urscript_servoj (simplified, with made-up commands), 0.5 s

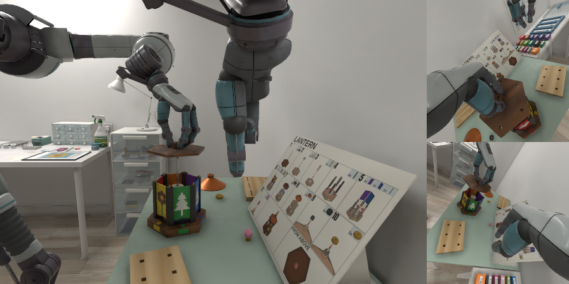R joints 111 64 -102 83 127 -64 -67, 718 -401 285, 1 0 -100, 26 97 0, 3, tips 22 41 153, 24 75 155, 9 54 93. L joints 116 29 -111 121 49 -61 83, 602 -72 251, 1 -1 -100, -91 41 -1, 17, tips 22 -37 153, 34 -75 155, 9 -74 154. Torso joints 522. Base. Camera 657 -726 371, 7 98 -18, 100 -7 2
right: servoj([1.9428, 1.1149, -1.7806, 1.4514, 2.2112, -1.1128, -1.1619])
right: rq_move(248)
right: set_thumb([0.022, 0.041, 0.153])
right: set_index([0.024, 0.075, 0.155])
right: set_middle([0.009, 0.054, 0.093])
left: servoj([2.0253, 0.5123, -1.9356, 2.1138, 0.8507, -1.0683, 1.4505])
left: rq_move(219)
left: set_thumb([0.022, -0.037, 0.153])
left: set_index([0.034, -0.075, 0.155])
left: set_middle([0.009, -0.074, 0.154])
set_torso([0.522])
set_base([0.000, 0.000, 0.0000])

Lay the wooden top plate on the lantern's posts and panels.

right: servoj([1.9444, 1.1159, -1.7804, 1.4533, 2.2100, -1.1129, -1.1606])
right: rq_move(247)
right: set_thumb([0.021, 0.040, 0.153])
right: set_index([0.024, 0.076, 0.155])
left: servoj([1.9500, 0.4909, -1.9875, 2.0768, 0.7459, -1.0369, 1.4836])
left: rq_move(251)
left: set_thumb([0.026, -0.061, 0.146])
left: set_index([0.031, -0.061, 0.150])
left: set_middle([0.008, -0.066, 0.150])
set_base([0.000, 0.000, -0.0002])
